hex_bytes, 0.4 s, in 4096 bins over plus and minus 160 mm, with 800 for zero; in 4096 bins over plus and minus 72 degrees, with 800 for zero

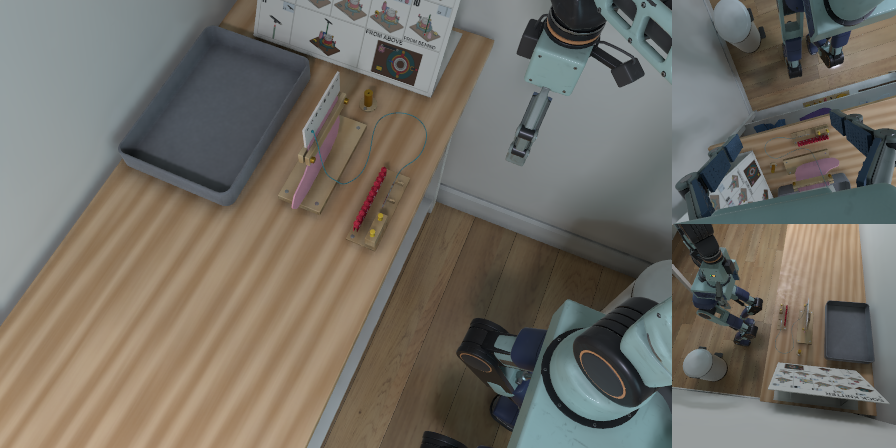R 262 736 529, 0 100 0, -45 0 -89, 138. Base. Camera 1825, -2 89 45, 100 3 0

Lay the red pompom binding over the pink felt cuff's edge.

6338439507BC7FB952000800800800
